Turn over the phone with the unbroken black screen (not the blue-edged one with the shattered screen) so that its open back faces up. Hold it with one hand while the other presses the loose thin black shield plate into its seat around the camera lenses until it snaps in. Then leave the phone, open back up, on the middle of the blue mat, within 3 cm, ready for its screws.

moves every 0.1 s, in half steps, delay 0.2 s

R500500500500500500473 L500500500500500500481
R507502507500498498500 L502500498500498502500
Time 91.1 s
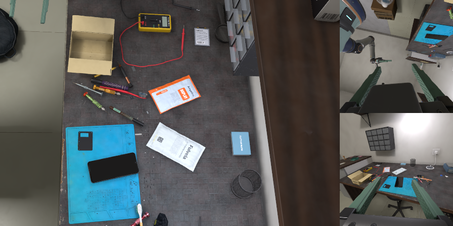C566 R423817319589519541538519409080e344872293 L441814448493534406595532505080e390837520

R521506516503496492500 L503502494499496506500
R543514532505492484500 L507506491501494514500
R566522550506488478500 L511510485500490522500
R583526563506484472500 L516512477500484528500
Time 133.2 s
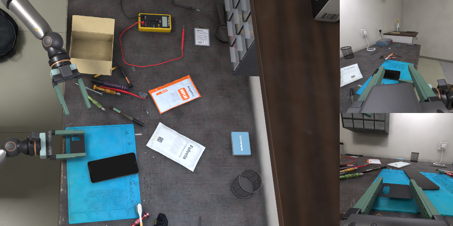C566 R488887377599505512512501401070e376887322 L482848390540520411410490457061e407837494

R505452506519494510500
R507452511525492510500
R503470506517494508497
R502492502506498503500
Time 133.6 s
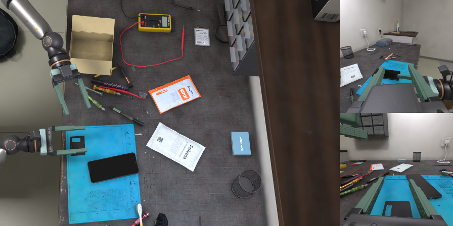C566 R489876378598509517515514402065e380883318 L482848390540520411410490457061e407838494

R500500500502500500497
hold
R500500500500500500516
R500506500496500500500
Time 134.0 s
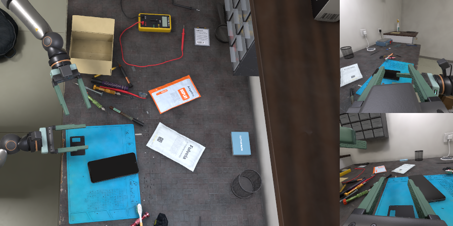C566 R489874378598510519517520404059e382881317 L482849390540520411410490457061e407838494

R498514498492502497500
R494528495486506495500
R491542493479508492500
R493548493479508492500
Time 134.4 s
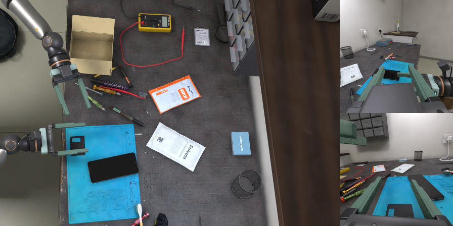C566 R489876378598509517516516403075e381881317 L482849390540520411410490457061e407838494

R492550495483506492500
R494538497488504495500
R498524498
R500512500
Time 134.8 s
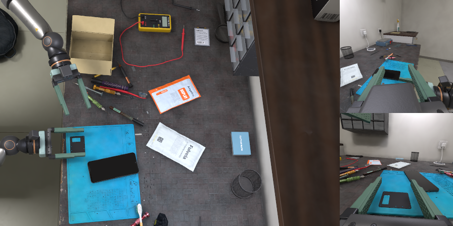C566 R487886377599506511511501401075e377886320 L482849390540520411410490457061e407837494

hold
hold
R502502500
R502506500
R504510500
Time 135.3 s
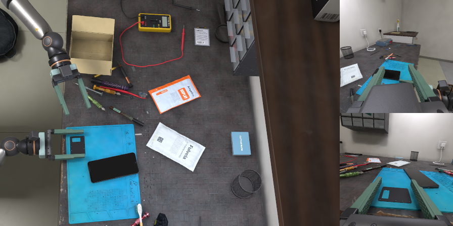C566 R487888377599506511511500401075e376887322 L482848390540520411410490457061e407837494

R504514500
R502512500
R502508500
hold
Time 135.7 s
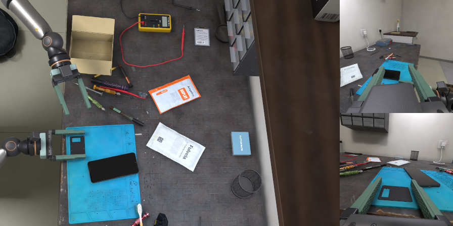C566 R488890377599506511511500401075e376888322 L482849390540520411410490457061e407838494

hold
hold
R500502500
R500506500
R500510500
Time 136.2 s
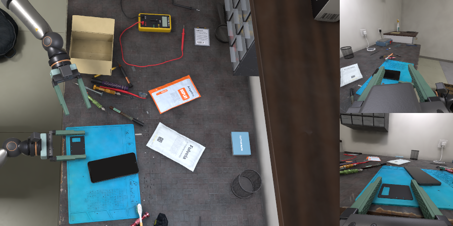C566 R488891377599506511511500401075e375888323 L482849390540520411410490457061e407838494

R500510500
R500514500
hold
hold
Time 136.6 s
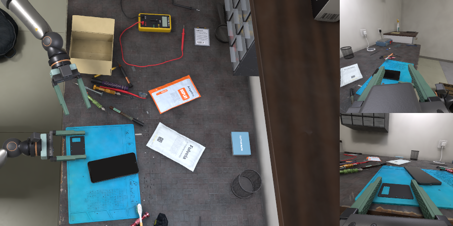C566 R488892377599505511511500401075e375889323 L482848390540520411410490457061e407837494

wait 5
R498514500500500504497
R498514500500500504496
hold
R500514500500500502497
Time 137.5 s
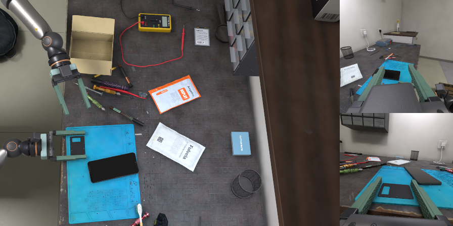C566 R488892377599505511511500401075e375889324 L482848390540520411410490457061e407838494

hold
hold
R498514500500500504500
hold
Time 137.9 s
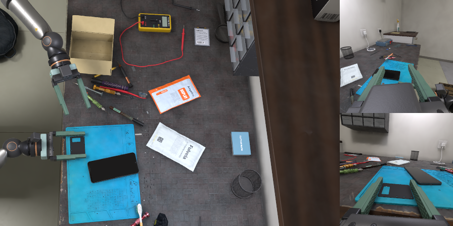C566 R488892377599504511511500401070e375889324 L482848390540520411410490457061e407838494

hold
R498510500500500502500
R498508500
R498504500
R498498500500500500500
R498494500
